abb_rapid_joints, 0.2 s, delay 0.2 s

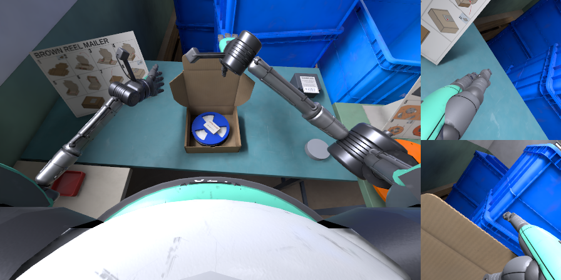R joints 39 25 -51 112 4 -82 55, 519 -45 317, 29 1 -96, 96 2 29, 96, tips 14 29 127, 27 144 97, 4 154 102, -17 145 97, -38 123 85. L joints 13 37 -28 100 32 -34 114, 560 140 242, 47 -84 -26, -68 -54 50, 30, tips 55 -104 74, 27 -144 97, 4 -154 102, -18 -145 97, -40 -123 85. Torso joints 442. Base. Head 0 63. Camera 64 0 681, 45 0 -89, 0 -100 0
T_ROB_R: MoveAbsJ [39.0,25.5,-51.5,111.7,3.9,-82.0,54.6], vmax, fine, tool0;
T_ROB_R: g_MoveTo 96.0;
T_ROB_R: Set_thumb [14.5,29.4,126.8];
T_ROB_R: Set_index [27.1,143.5,96.7];
T_ROB_R: Set_middle [4.1,154.0,101.6];
T_ROB_R: Set_ring [-17.4,144.7,97.1];
T_ROB_R: Set_little [-38.1,123.5,84.6];
T_ROB_L: MoveAbsJ [12.7,36.8,-27.6,100.0,32.0,-34.3,113.9], vmax, fine, tool0;
T_ROB_L: g_MoveTo 30.0;
T_ROB_L: Set_thumb [55.2,-103.6,74.2];
T_ROB_L: Set_index [26.9,-143.6,97.0];
T_ROB_L: Set_middle [4.2,-153.6,101.7];
T_ROB_L: Set_ring [-17.7,-145.0,97.4];
T_ROB_L: Set_little [-40.2,-123.2,84.8];
Set_torso [442.4];
Set_base [0.0,0.0,0.0];
Set_head [0.1,63.1];

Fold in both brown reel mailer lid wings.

T_ROB_R: MoveAbsJ [42.5,18.4,-52.8,98.4,4.8,-77.7,53.6], vmax, fine, tool0;
T_ROB_R: g_MoveTo 95.7;
T_ROB_R: Set_thumb [15.5,30.4,126.8];
T_ROB_R: Set_index [27.1,144.4,95.9];
T_ROB_R: Set_middle [4.1,153.5,102.3];
T_ROB_R: Set_ring [-17.3,144.8,97.0];
T_ROB_R: Set_little [-38.2,123.5,84.5];
T_ROB_L: MoveAbsJ [12.7,36.8,-27.7,99.9,31.9,-34.2,113.7], vmax, fine, tool0;
T_ROB_L: g_MoveTo 29.9;
T_ROB_L: Set_thumb [55.3,-103.5,74.2];
T_ROB_L: Set_index [27.1,-143.2,97.0];
T_ROB_L: Set_middle [4.1,-152.7,102.2];
T_ROB_L: Set_ring [-17.5,-144.4,97.2];
T_ROB_L: Set_little [-40.3,-123.3,84.7];
Set_base [0.0,0.1,0.0];
